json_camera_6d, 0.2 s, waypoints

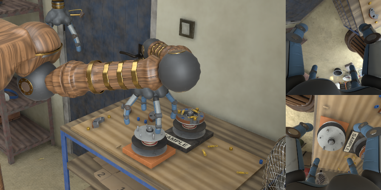R 30 90 1501, -2 90 43, 96 -10 26, 167, tips 0 -93 179, 93 0 179, 0 93 179, -93 0 179. L -400 -247 1862, -3 90 43, 87 24 -44, 195, tips 0 110 179, 110 0 179, 0 -110 179, -110 0 179. Camera 900, 2 -90 -43
{"right": {"position": [0.030, 0.090, 1.501], "rotation": [-0.273, -0.421, 0.865, 0.962, -0.098, 0.256], "gripper": 0.167, "thumb": [0.000, -0.093, 0.179], "index": [0.093, 0.000, 0.179], "middle": [0.000, 0.093, 0.179], "ring": [-0.093, 0.000, 0.179]}, "left": {"position": [-0.400, -0.247, 1.862], "rotation": [0.500, -0.360, 0.788, 0.865, 0.237, -0.442], "gripper": 0.195, "thumb": [0.000, 0.110, 0.179], "index": [0.110, 0.000, 0.179], "middle": [0.000, -0.110, 0.179], "ring": [-0.110, 0.000, 0.179]}}

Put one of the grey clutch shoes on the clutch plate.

{"right": {"position": [0.031, 0.079, 1.513], "rotation": [-0.270, -0.419, 0.867, 0.963, -0.097, 0.253], "gripper": 0.153, "thumb": [0.000, -0.089, 0.179], "index": [0.081, 0.000, 0.179], "middle": [0.000, 0.081, 0.179], "ring": [-0.081, 0.000, 0.179]}, "left": {"position": [-0.401, -0.247, 1.862], "rotation": [0.492, -0.362, 0.792, 0.870, 0.232, -0.434], "gripper": 0.195, "thumb": [0.000, 0.110, 0.179], "index": [0.110, 0.000, 0.179], "middle": [0.000, -0.110, 0.179], "ring": [-0.110, 0.000, 0.179]}}
